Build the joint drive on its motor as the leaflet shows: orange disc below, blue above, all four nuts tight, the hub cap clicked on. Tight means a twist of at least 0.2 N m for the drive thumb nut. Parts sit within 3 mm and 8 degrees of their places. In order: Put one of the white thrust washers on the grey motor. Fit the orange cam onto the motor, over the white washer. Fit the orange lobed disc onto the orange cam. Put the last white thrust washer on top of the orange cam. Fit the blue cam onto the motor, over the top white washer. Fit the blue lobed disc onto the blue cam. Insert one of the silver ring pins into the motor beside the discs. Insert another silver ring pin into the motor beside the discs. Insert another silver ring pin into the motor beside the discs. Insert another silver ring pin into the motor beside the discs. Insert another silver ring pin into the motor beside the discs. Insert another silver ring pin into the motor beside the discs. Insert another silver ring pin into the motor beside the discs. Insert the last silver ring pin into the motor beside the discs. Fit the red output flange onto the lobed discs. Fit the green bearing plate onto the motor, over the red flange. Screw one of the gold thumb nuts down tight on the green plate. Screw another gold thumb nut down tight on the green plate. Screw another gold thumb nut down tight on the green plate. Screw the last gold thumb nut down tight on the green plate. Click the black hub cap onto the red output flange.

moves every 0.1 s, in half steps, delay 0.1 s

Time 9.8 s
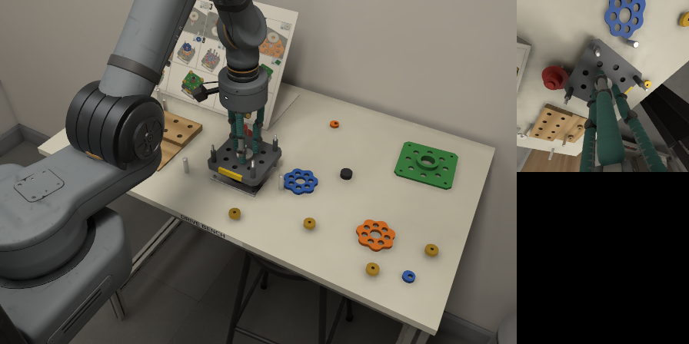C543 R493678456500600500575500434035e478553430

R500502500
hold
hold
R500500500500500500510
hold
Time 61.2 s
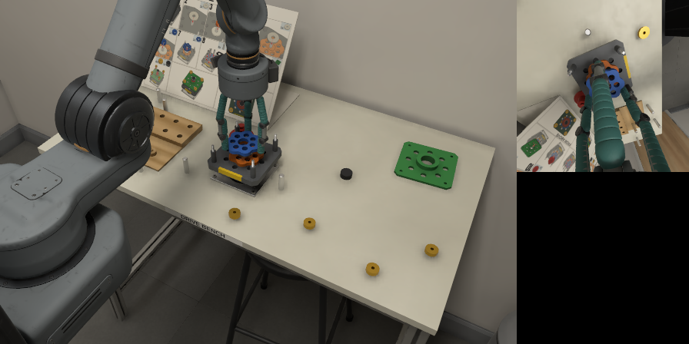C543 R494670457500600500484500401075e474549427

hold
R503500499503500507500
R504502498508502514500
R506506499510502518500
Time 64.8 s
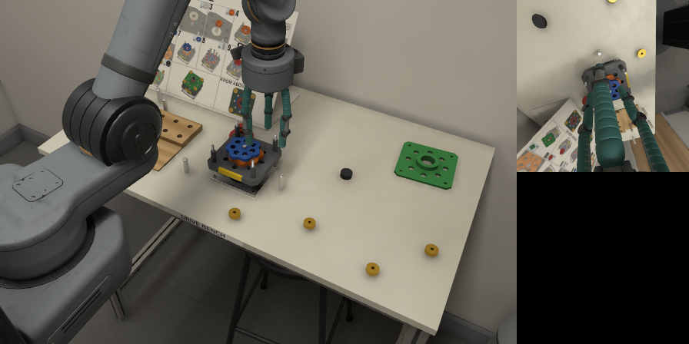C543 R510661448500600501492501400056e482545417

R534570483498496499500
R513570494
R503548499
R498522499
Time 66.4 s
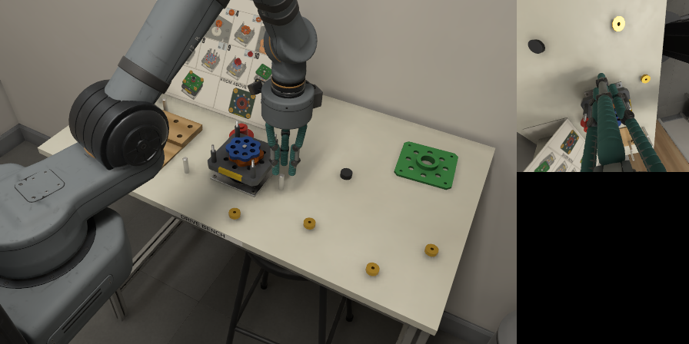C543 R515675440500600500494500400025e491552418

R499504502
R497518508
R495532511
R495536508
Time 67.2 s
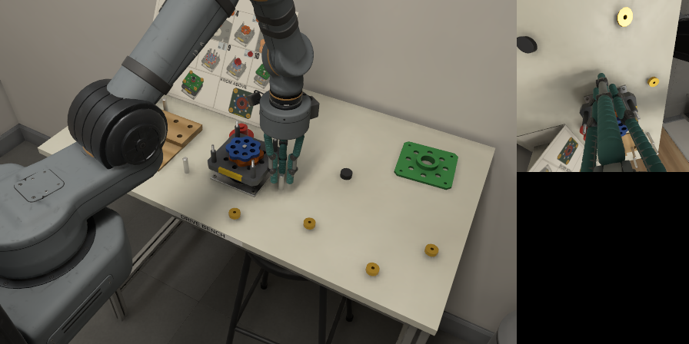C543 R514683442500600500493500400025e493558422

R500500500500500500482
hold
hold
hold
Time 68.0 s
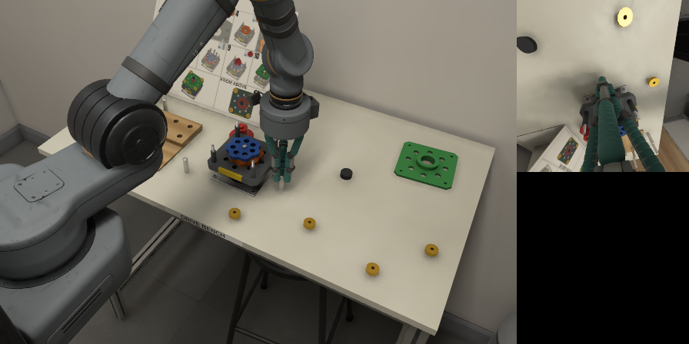C543 R514682442500600500493500400010e493557422

R497452501
R491424506
R483408513
R462418526
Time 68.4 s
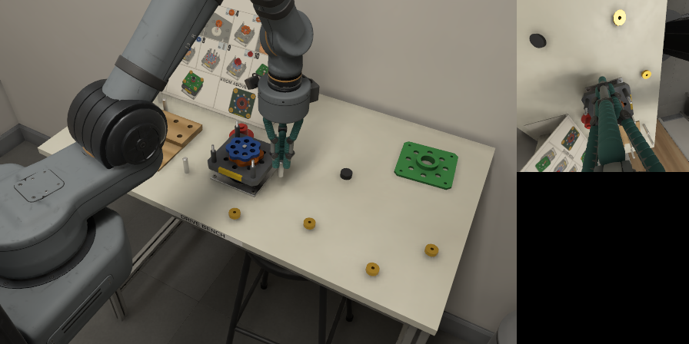C543 R512666444501600500493500400011e486548417

R448444538499500502500
R453480534
R469508523
R486512510
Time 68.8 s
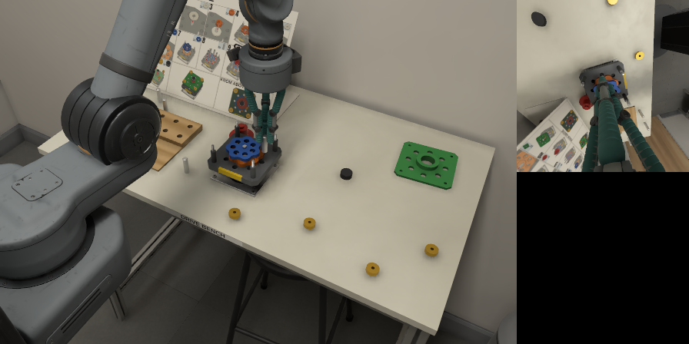C543 R503662450500600499494500400011e478545419

hold
R500500500
hold
hold
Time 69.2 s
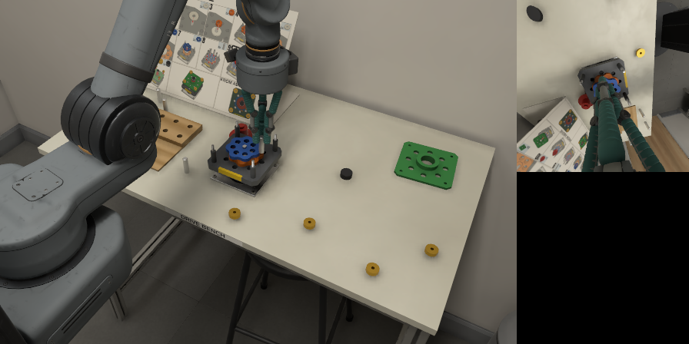C543 R503662451500600500493500400011e478545420

R500504500
R500510500
R500518500
R500524500
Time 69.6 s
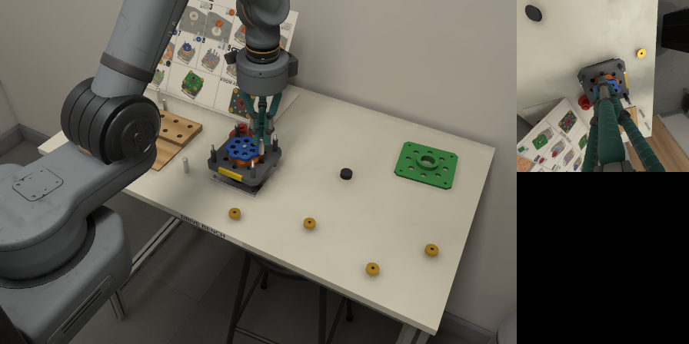C543 R503665451500600500493500400011e478546421

R500526500
R500524500
R500518500
R500514500
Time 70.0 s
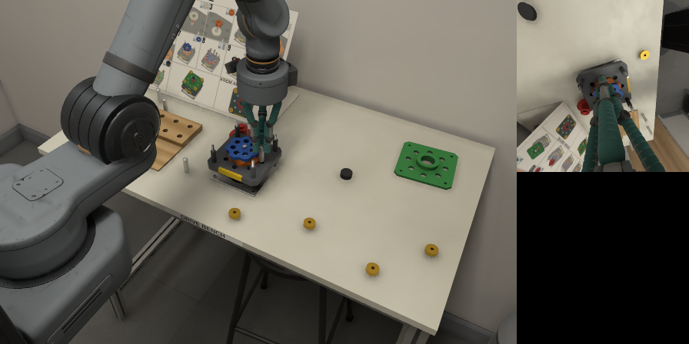C543 R503670451500600500494500400011e480549423

R500512500
R499512502
R499508502
hold
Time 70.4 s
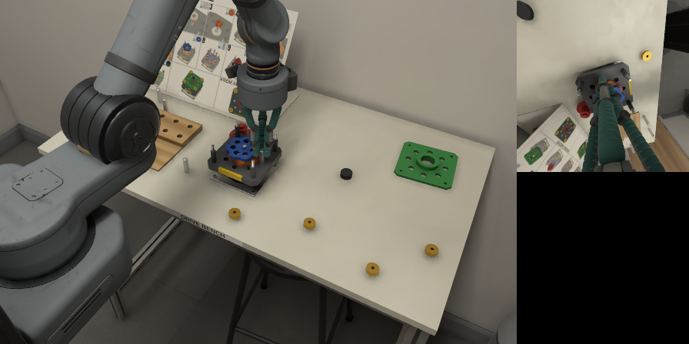C543 R503672451500600500493500400010e481550424

R500500500
hold
hold
R500500500500500500510
hold
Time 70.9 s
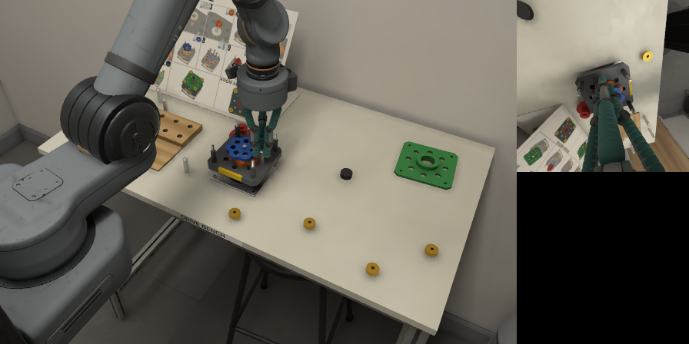C543 R503672451500600500493500400011e481550424

hold
hold
R497488501
R494466501
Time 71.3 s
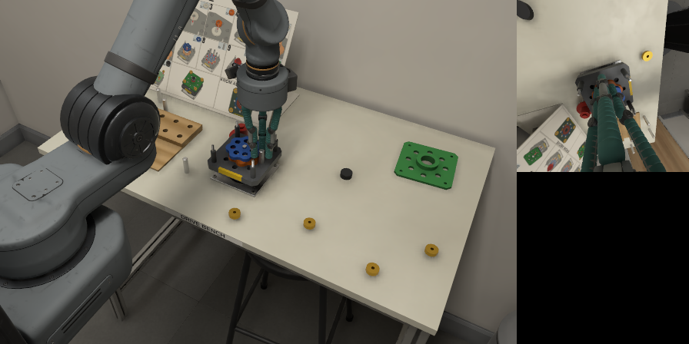C543 R503671451500600500493500400021e481549424

R475446503500498500503
R442438506
R408448511
R387472514e429472493
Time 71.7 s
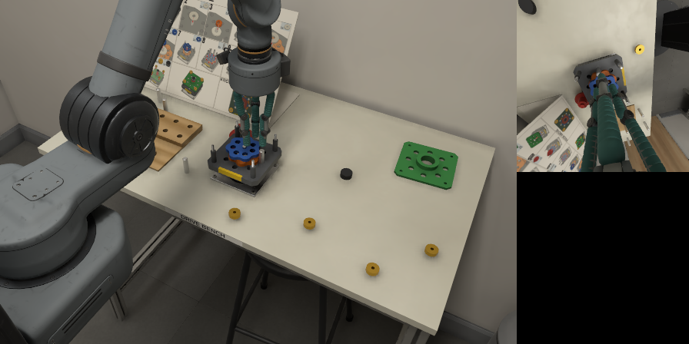C543 R492659452500600501494501400024e469541419

R377498515e431484509
R381518513
R393542513
R415564511
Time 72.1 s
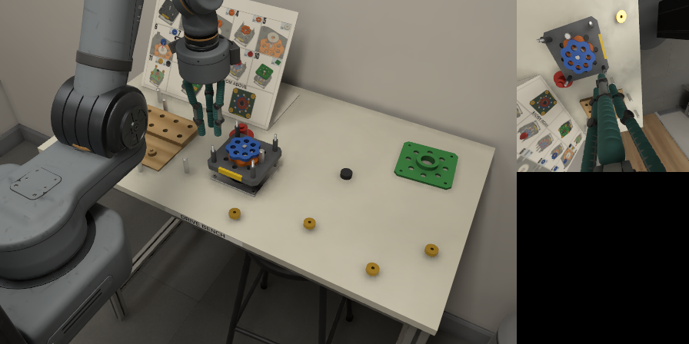C543 R466663456501600500494500400024e455540425

R446568507
R477556502
R493536500
R498516499
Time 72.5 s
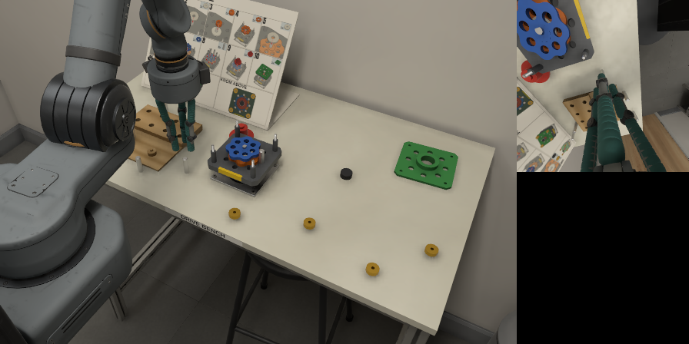C543 R459674457500600499494499400024e452546435

hold
hold
R503516499
R503532499
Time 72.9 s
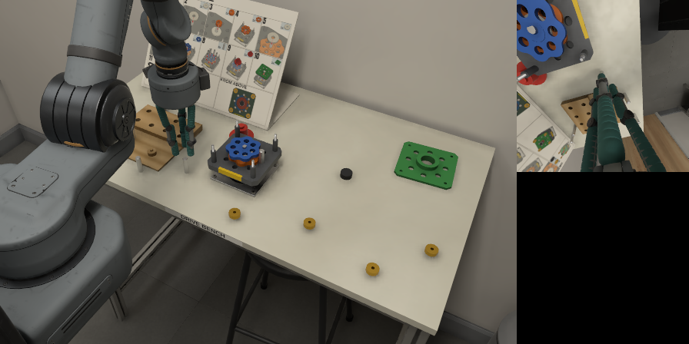C543 R459676457500600500494500400024e453548436

R500536500
R499530502
R500516500
hold
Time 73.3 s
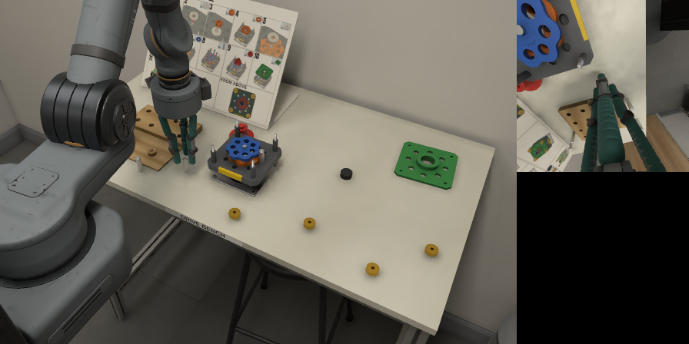C543 R459683457500600500494500400024e454552441

hold
R500500500
R500500500500500500483
hold
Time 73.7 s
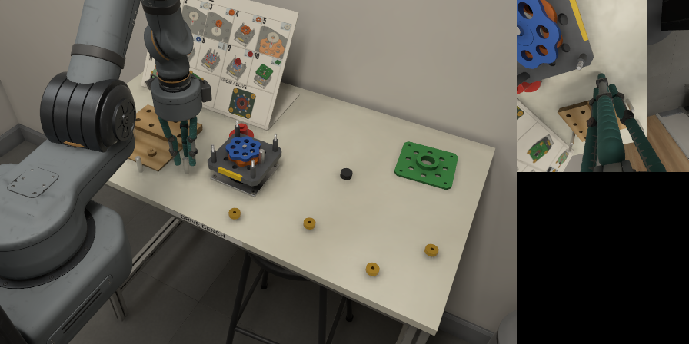C543 R459683457500600500494500400024e454552441

hold
hold
hold
hold
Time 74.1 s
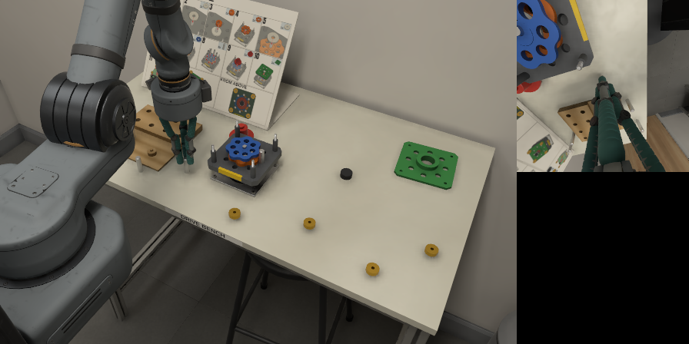C543 R459683457500600500494500400011e454552441

hold
R500500500500500500504
R500496500
R500476500
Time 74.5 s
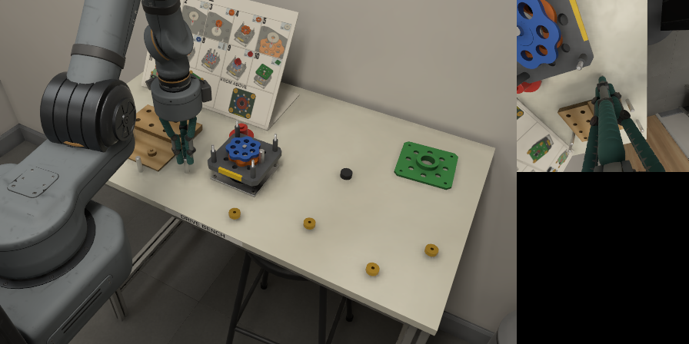C543 R459682457500600500494500400011e454552440

R501450498
R508418498500494500500
R515396498500488500500
R533386497499476502500
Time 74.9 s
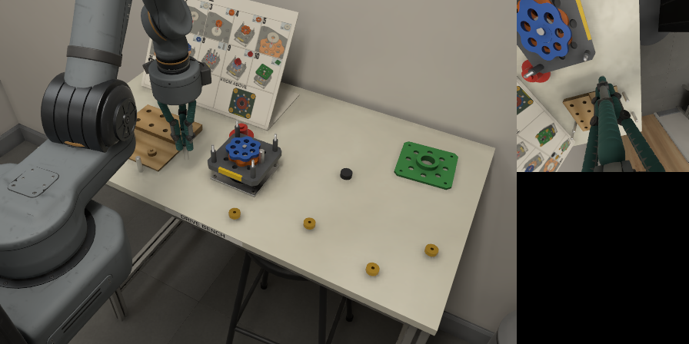C543 R461666457500600501499501400011e452541427

R552390492497462501500
R579414490497444501500
R595450488499434502500
R579514490499444502500
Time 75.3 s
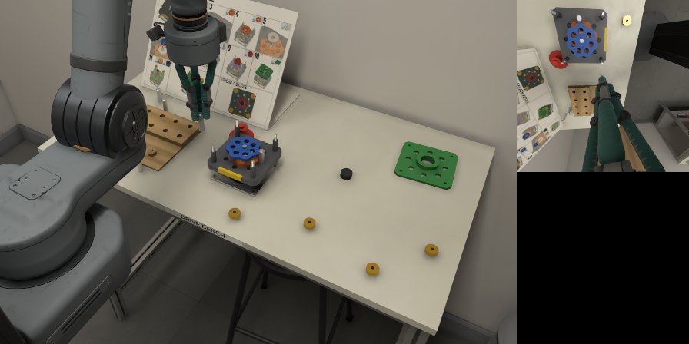C543 R476648454500600500536500407011e458535413

R551568494500464500500
R522574499499482497500
R506552501
R500526500
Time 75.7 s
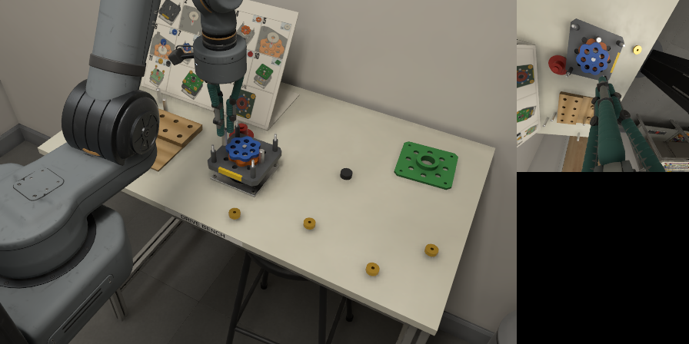C543 R483661454500600499551499414011e466541420

hold
hold
hold
R502506501
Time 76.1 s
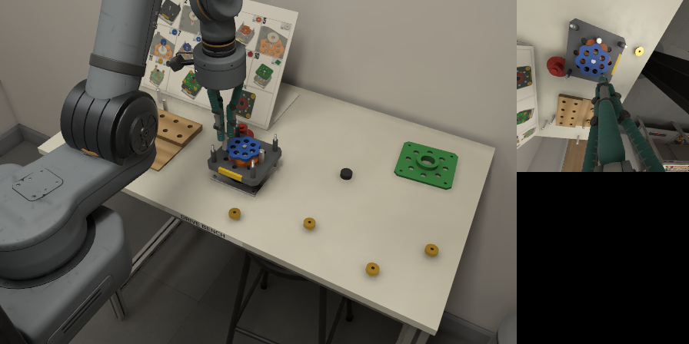C543 R483662453500600500551500414011e466541421

R503514499502500501500
R503520499
R500524500
R498524499
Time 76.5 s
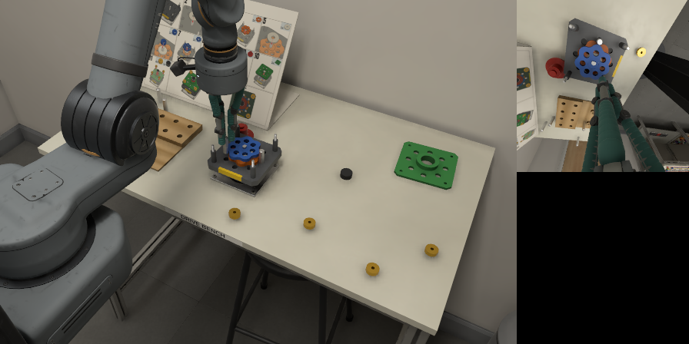C543 R483666453499600500551501414011e468543423

R498522499
R500518500
R500516500
R500514500
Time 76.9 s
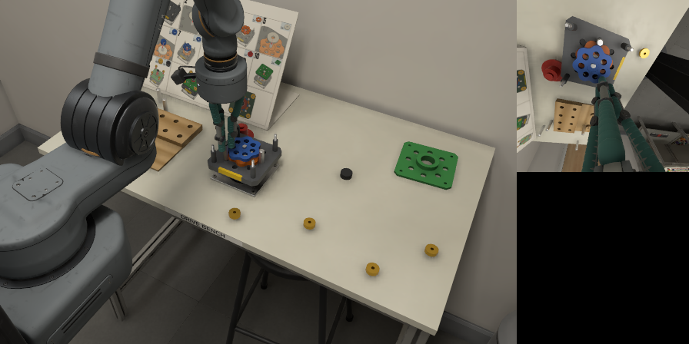C543 R483670453499600500551500414011e469546426

R500510500
R500506500
R500504500
hold
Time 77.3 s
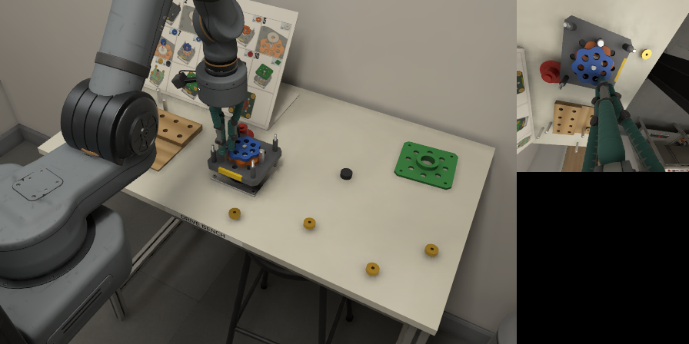C543 R483672453499600500551501414011e470547427

hold
R500500500500500500510
hold
hold
hold
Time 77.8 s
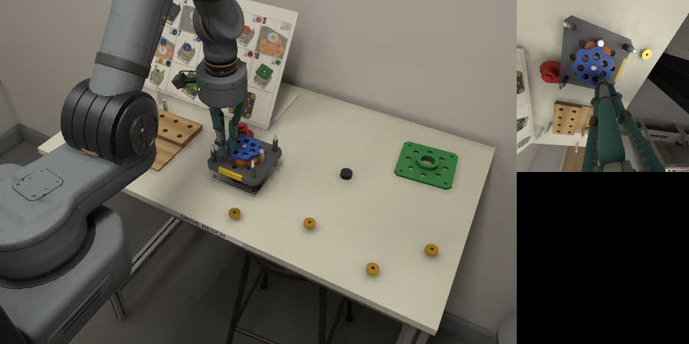C543 R483672453499600500551501414021e470547427

R500490500
R500470500
R498444499
R496420500
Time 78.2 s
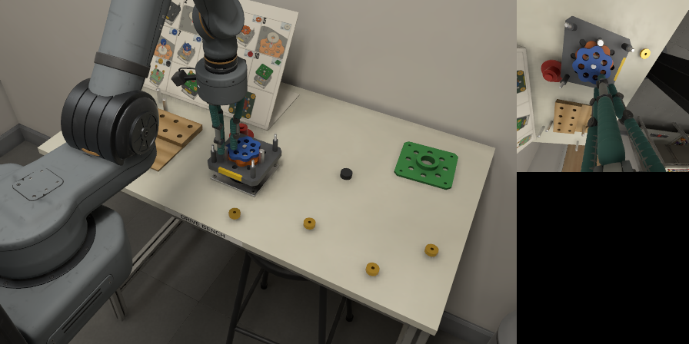C543 R483667453499600500551501414021e468543422

R473418502500500500503
R440434505
R413468507
R399508507
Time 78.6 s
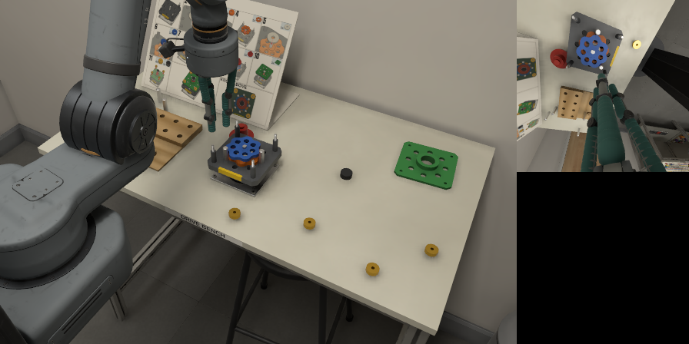C543 R475652454500600501551501414024e457536414

R393536509
R396544508
R396544508
R395546505
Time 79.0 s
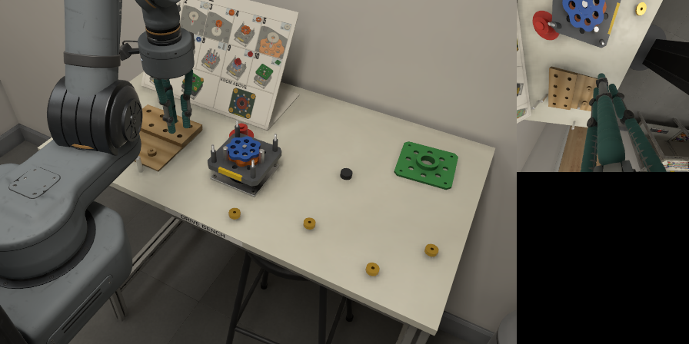C543 R452659456500600500551500414024e444537423

R404550506
R423552506
R448550503
R476542501
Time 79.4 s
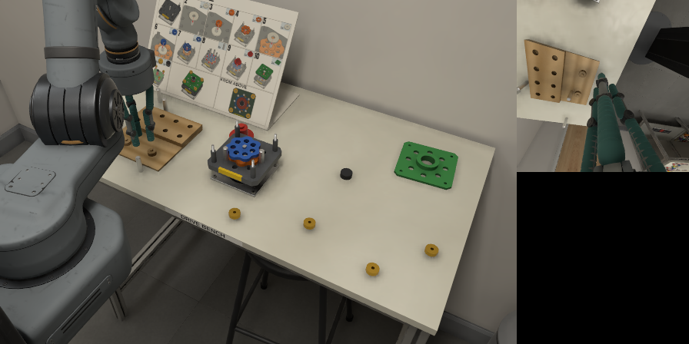C543 R432671458500600500551500414024e433543434

R494528501
R500512500
R500502500500500500500
hold
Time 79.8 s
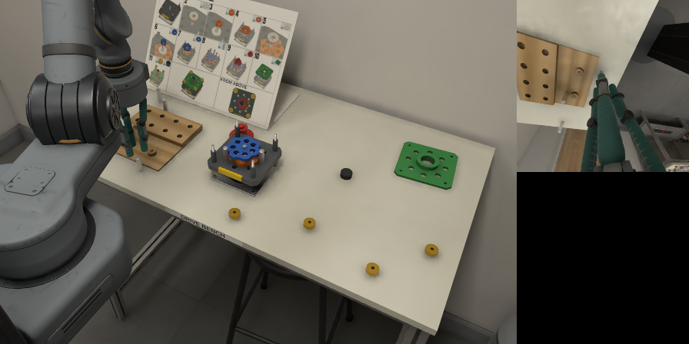C543 R431675458500600500551500414024e432546437

hold
hold
R503516499
R503534499
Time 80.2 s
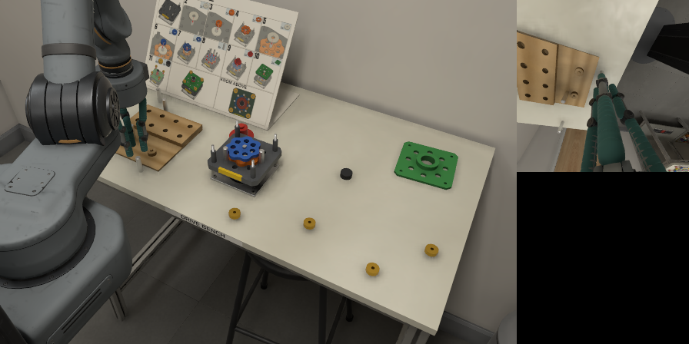C543 R431676458500600500551500414024e432547439

R502538501
R500532500
R500518500
hold
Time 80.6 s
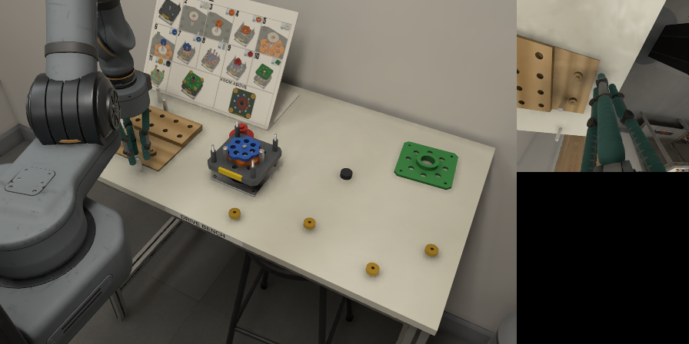C543 R432683458500600500551500414024e432552444

hold
hold
R500500500500500500483
hold
hold
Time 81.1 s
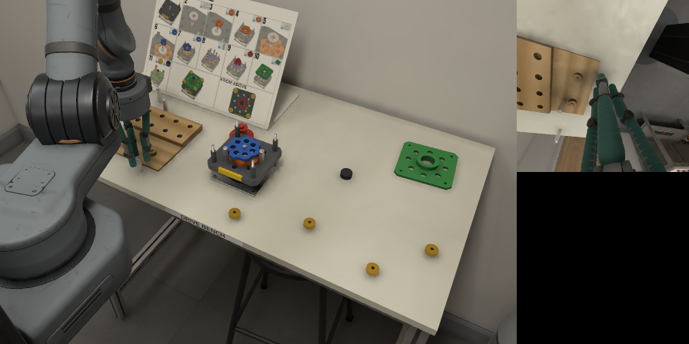C543 R432683458500600500551500414022e432552444

hold
hold
hold
hold
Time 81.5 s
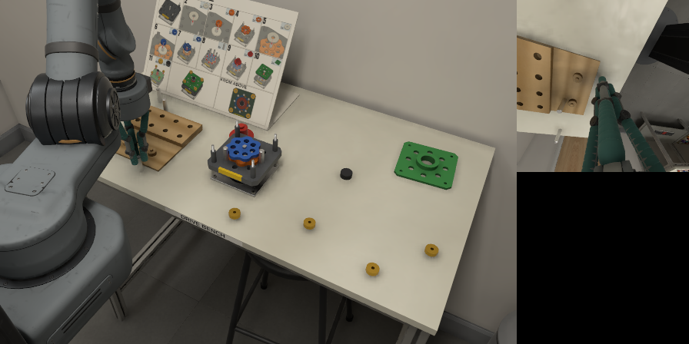C543 R432683458500600500551500414011e432552444

R500500500500500500504
R501496498
R507476500
R521454501500502500500
